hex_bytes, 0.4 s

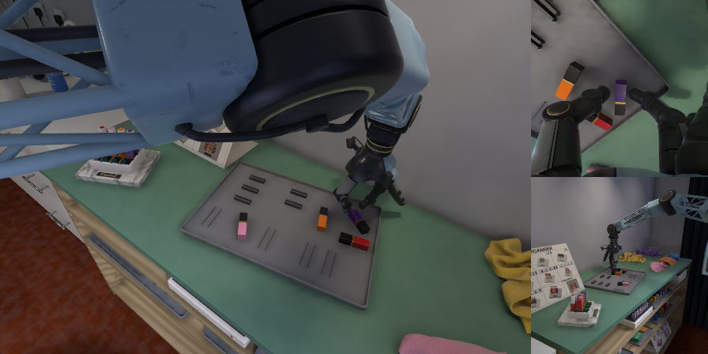R 283 526 528, 0 100 0, 95 0 30, 27, tips 0 -27 176, 30 124 157, 0 24 178, -30 122 160. Camera 581, 5 65 76, 100 -8 0

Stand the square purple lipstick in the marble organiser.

7FA80D81B7FA8037EDD1A800800800800800800800800800800800800
